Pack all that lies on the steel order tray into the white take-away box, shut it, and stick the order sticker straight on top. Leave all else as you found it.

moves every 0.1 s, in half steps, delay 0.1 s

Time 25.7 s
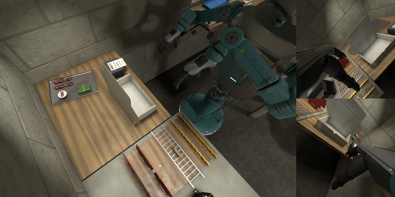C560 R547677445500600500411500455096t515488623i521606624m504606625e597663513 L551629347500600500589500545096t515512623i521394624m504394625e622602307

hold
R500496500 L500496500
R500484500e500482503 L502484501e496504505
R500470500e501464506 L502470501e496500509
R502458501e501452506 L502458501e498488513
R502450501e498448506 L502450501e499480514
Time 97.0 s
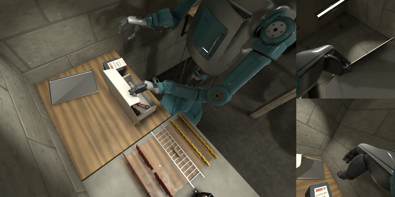C560 R479638426444581486418447520041t515519624i521575625m504576625e553651484 L492668353411527464523596517010t516462624i524439628m504436627e594646339

R465512476496488485500t500503500i500496500m500497500 L532484511507496490500t500511500i499487498m501491499
R456514469494484481500t500501500i500498500m500498500 L535482504511492486500t499515500i499485495m501487498
R451518466493482480500t500501500i500499500m500499500 L530488487516488482500t500511500i498489494m501489498
R451520466492482481500t500505499i500497499m500497499 L522494471520484477500t500506500i497495495m500493498
R454520468493482482500t500501500i500499500m500499500 L513498462524484475500i497499498
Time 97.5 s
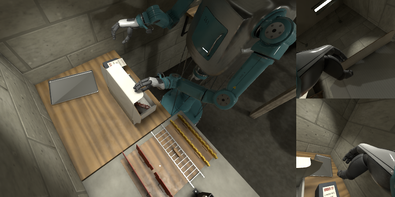C560 R468642419460588476409461511036t515521624i521572625m504572625e545647480 L500665353418542461532590528040t515477624i522422623m505421625e602647334

R456520469494482485500i500501500e464474495 L508498459525484476500i498502500m499500500e509494482
R454520468495480486500e458468503 L506496455525484476500i499504501m500502500e506490479
R452522467495480486500i500501500e455462504 L508494453525484476500i500506502m500503501e504490481
R454524468495482486500e460464497 L508490453527486478500i500506502m500504500e503488480
R457524470495482486500 L508484453530486480500i500506502m500505501
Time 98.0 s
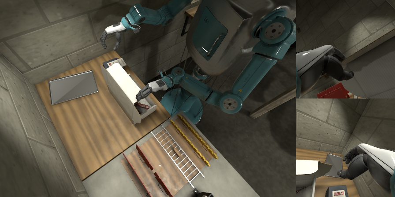C560 R455649409479592466403476495035t515522624i521572625m504571625e534638479 L503664341438569464546570555040t515478624i520425624m504421625e604644329

R460524473494484488500 L506480452532488481500m500505500
R465522474494486491500 L505478454532488481500i501501501m500505501
R472522477498490493500e478472486 L504478455530490483500
R479522482499492494500e476470495 L504476458532490484500i501499500
R484520485498494496500 L503476460534490485500i501500500
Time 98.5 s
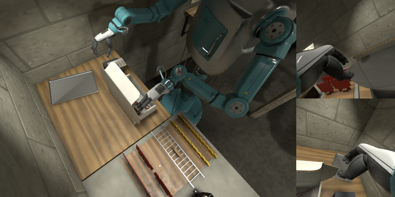C560 R448654402491592461402484485035t515522624i521572625m504571625e527630474 L504659330452586480549545575035t515478624i520428625m504427626e604640323

R487520488498496496500 L500480463535492486500
R494528485 L496494465534492488500
R496540482 L490512467530492490500
R497550478 L479542482518496493500e488498503
R497554478 L474566495e489508514
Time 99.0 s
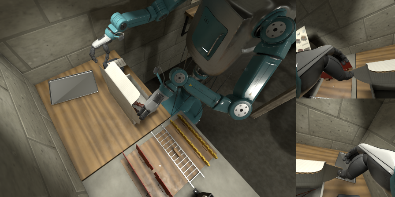C560 R445663398495592460403486482035t515522624i521572625m504571625e527628469 L503659321463593503546515588035t515478624i521428625m504428626e601636321

R499544482 L476564502e491512518
R500530487 L482546504
R500514493 L490524503
hold
hold
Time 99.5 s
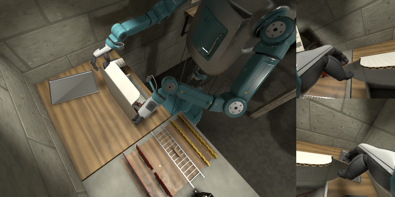C560 R445671394494592460403486482035t515522624i521572625m504571625e528628465 L499671322464593504546514588035t515478624i521428625m504428626e599638324

R500500500
Rt500503500i500498500m500497500 Lt500498500i500502500m500503500
Rt500505500i500496500m500495500 Lt500496500i500504500m500506500
Ri500496500m500495500 Li500504500
Rt500504500i500496500m500495500 Lt500496500i500504500m500506500
Rt500504500i500496500m500495500 Lt500496500i500505500m500506500
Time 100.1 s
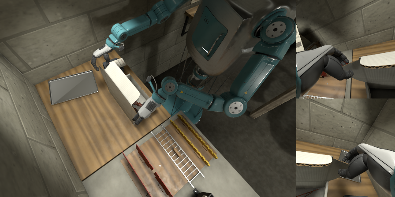C560 R445671394494592460403486482025t515527624i521568625m504566625e528628465 L499671322464593504546514588025t516474624i521433625m504434626e599639324

Rt500504500i500496500m500495500 Lm500506500
Rt500504500i500496500m500495500 Lt499496500i500505500m500506500
Rt500504500i500496500m500495500 Lt499496500i500505500m500506500
Rt500504500i500495500m500495500 Lt500496500i500505500m500506499
Rt500504500i500495500m500494500 Lt500496500i500505500m500506499
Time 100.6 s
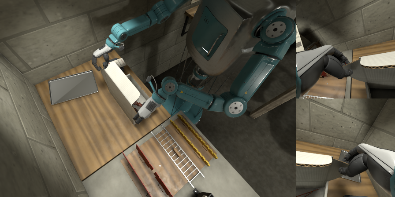C560 R445671394494592460403486482014t515532624i521562625m504559626e528628465 L499671322464593504546514588013t515469624i521440625m504442626e599638324

Rt500504500i500495500m500494500 Lt500496500i500505500m500506500
Rt500504500i500495500m500499499 Lt500498500i500505500m499500500
Rt500499500i500495500m500500499 Lt500501500i500505500m500499499
Ri500495500 Lt500496499i500502499m500503498
Rt500503499i500498499m500498499 Lt501489497i499505497m500507498
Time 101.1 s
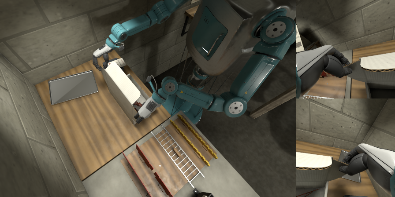C560 R445671394494592460403486482006t515534625i521554626m504556626e528628465 L499671322464593504546514588006t515467625i521447626m504444626e599638324

Rt501511497i500496498m500496498 Lt502482494i499508496m500509497
Rt501516495i500494496m500494497 Lt502480493i499509496m501509496
Rt501511497i500496498m500495498 Lm501509496
R499500502t501511496i499496498m501494497 L500502500502498501500
R500506503496506495500t501512496i499495498m501493497 L503506500508492503500
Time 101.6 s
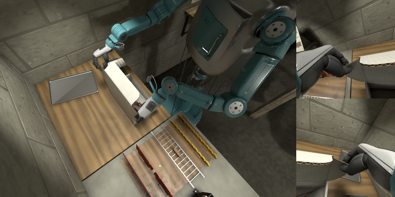C560 R445671394494592460403486482001t515538624i521551624m504556625e528628465 L499671322464593504546514588000t515463624i520451623m504446626e599639324

R504512505491512488500t502514495i499493497 L508512503514486505500m501510495
R508514509488518483500t502516494i500492496m500492496 L510514507520482510500
R513514510486522479500m500491496 L512516511524478511500
R520514507484526478500t502516494i499492497 L512514517526476512500
R526512505483526480500 L512514524525474514500
